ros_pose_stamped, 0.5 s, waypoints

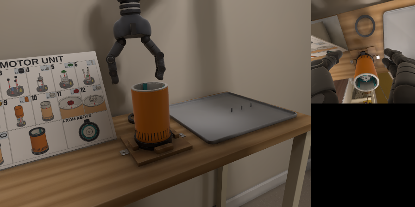R 658 -103 186, -1 0 -100, -58 -82 1, 117, tips 0 -71 177, 15 69 179, -15 69 178. Base. Camera 163 308 307, 68 -66 -32, -71 -70 -7
pose: {position: {x: 0.6580, y: -0.1030, z: 0.1862}, orientation: {x: 0.953, y: -0.303, z: -0.006, w: 0.004}}
gripper: {position: 0.1172}
thumb: {thumb_x: 0.0000, thumb_y: -0.0708, thumb_z: 0.1768}
index: {index_x: 0.0152, index_y: 0.0687, index_z: 0.1785}
middle: {middle_x: -0.0152, middle_y: 0.0692, middle_z: 0.1784}
base: {forward: 0.0000, left: 0.0000, turn_left: 0.000}

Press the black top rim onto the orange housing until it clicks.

pose: {position: {x: 0.7247, y: -0.1564, z: 0.1199}, orientation: {x: 0.953, y: -0.303, z: -0.002, w: 0.004}}
gripper: {position: 0.1176}
thumb: {thumb_x: 0.0000, thumb_y: -0.0712, thumb_z: 0.1766}
index: {index_x: 0.0152, index_y: 0.0691, index_z: 0.1785}
middle: {middle_x: -0.0152, middle_y: 0.0691, middle_z: 0.1783}
